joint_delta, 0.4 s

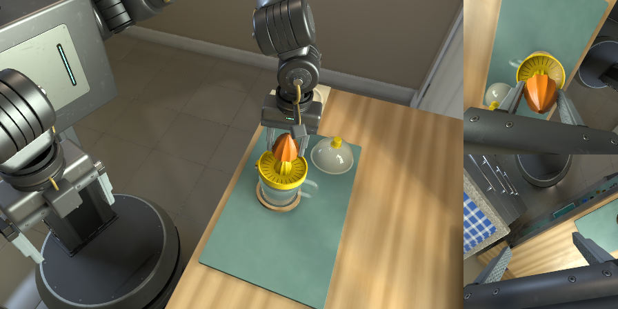R joints 153 9 -139 111 -37 46 -173, 457 -135 307, 0 0 -100, 0 100 0, 110. L joints 120 31 -121 94 -73 24 -95, 559 283 181, 0 0 -100, -90 -43 0, 57. Torso joints 645. Base. Camera 803 -197 762, -42 51 -76, 77 63 0

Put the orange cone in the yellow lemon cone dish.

R499500500501500498500500 L490495485501517493506490 T501 B500500500
